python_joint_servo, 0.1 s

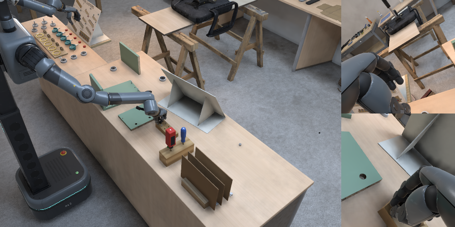R joints 28 41 -5 43 71 -53 -54, 599 -516 47, -1 0 -100, 93 38 -1, 0, tips 17 40 123, 24 54 125, 6 53 124, -13 40 60. L joints 57 109 -78 124 47 -40 75, 555 422 339, 11 3 -99, -96 -26 -11, 36, tips 17 -21 124, 26 -73 125, 6 -73 124, -15 -74 121. Torso joints 756. Base. Camera -251 -1741 1466, 45 59 -67, 80 -61 1
right.servo_j([0.485, 0.719, -0.088, 0.755, 1.245, -0.927, -0.939])
right.gripper.move(0.000)
right.move_thumb(0.017, 0.040, 0.123)
right.move_index(0.024, 0.054, 0.125)
right.move_middle(0.006, 0.053, 0.124)
right.move_ring(-0.013, 0.040, 0.060)
left.servo_j([1.000, 1.899, -1.356, 2.170, 0.818, -0.699, 1.311])
left.gripper.move(0.036)
left.move_thumb(0.017, -0.021, 0.124)
left.move_index(0.026, -0.073, 0.125)
left.move_middle(0.006, -0.073, 0.124)
left.move_ring(-0.015, -0.074, 0.121)
torso.move(0.756)
base.move(0.000, 0.000, 0.000)

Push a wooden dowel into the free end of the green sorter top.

right.servo_j([0.483, 0.720, -0.087, 0.761, 1.243, -0.928, -0.935])
right.move_thumb(0.018, 0.046, 0.121)
right.move_index(0.024, 0.050, 0.123)
right.move_middle(0.006, 0.051, 0.123)
right.move_ring(-0.013, 0.040, 0.058)
